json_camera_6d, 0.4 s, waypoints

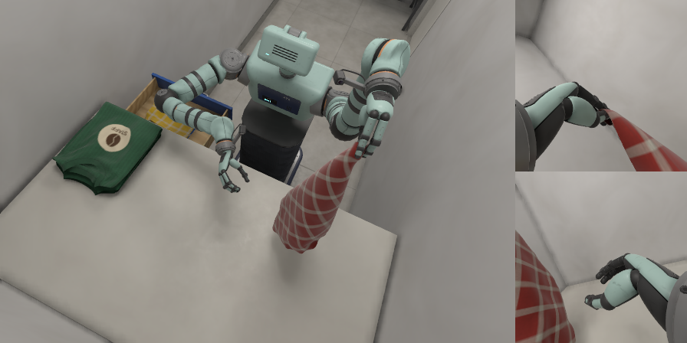R -50 39 888, 66 75 6, -59 57 -58, 34, tips 13 16 105, 18 62 105, 3 62 105. L 182 -34 500, -26 94 22, 9 -21 97, 0, tips 15 -38 103, 18 -44 106, 4 -32 102. Base. Camera 1898, 10 -44 -89
{"right": {"position": [-0.050, 0.039, 0.888], "rotation": [0.461, -0.350, -0.815, -0.588, 0.567, -0.577], "gripper": 0.034, "thumb": [0.013, 0.016, 0.105], "index": [0.018, 0.062, 0.105], "middle": [0.003, 0.062, 0.105]}, "left": {"position": [0.182, -0.034, 0.500], "rotation": [-0.962, -0.270, 0.031, 0.089, -0.206, 0.975], "gripper": 0.000, "thumb": [0.015, -0.038, 0.103], "index": [0.018, -0.044, 0.106], "middle": [0.004, -0.032, 0.102]}, "base": [0.000, 0.000, 0.000]}

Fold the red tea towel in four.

{"right": {"position": [-0.050, 0.039, 0.888], "rotation": [0.461, -0.350, -0.815, -0.588, 0.567, -0.576], "gripper": 0.034, "thumb": [0.013, 0.016, 0.105], "index": [0.018, 0.062, 0.105], "middle": [0.003, 0.062, 0.105]}, "left": {"position": [0.182, -0.034, 0.500], "rotation": [-0.962, -0.270, 0.030, 0.088, -0.206, 0.975], "gripper": 0.000, "thumb": [0.019, -0.070, 0.082], "index": [0.014, -0.016, 0.090], "middle": [0.005, -0.026, 0.097]}, "base": [0.000, 0.000, 0.000]}
